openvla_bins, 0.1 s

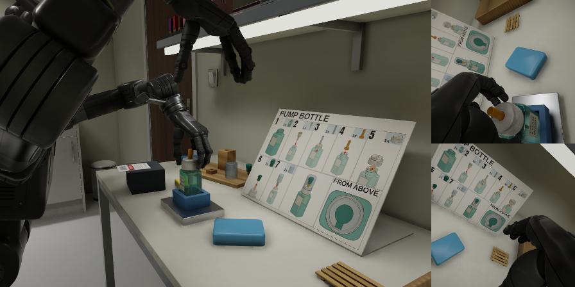R -10 -119 554, 0 98 19, 92 -8 39, 96, tips 15 -12 123, 21 106 124, 4 106 125, -13 107 122, -28 104 102. L -69 50 849, -1 99 17, -85 -10 52, 55, tips 15 -11 125, 23 -82 126, 6 -82 126, -10 -40 65, -22 -40 58. Base. Camera 347, -1 -98 -19

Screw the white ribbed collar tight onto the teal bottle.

128 128 128 128 128 128 255 128 128 128 128 128 128 128 128 128 128 128 128 128 128 128 128 128 128 128 91 121 147 128 128 128 128 128 128 128 128 128 128 128 128 128 128 128 128 128 128
